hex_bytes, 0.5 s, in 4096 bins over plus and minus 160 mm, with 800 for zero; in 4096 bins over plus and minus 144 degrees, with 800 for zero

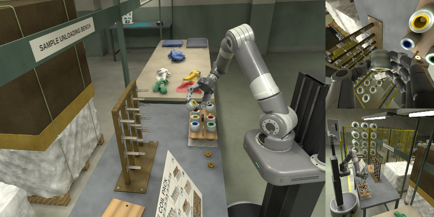R 146 647 1173, -64 56 -53, 73 66 -18, 48, tips 0 -34 175, 30 32 178, 0 38 178, -30 28 177. Base. Camera 902, -3 50 87, 100 5 0

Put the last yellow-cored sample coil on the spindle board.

C51C6845073380F97BC77800800800800800800800800800800800800800800800
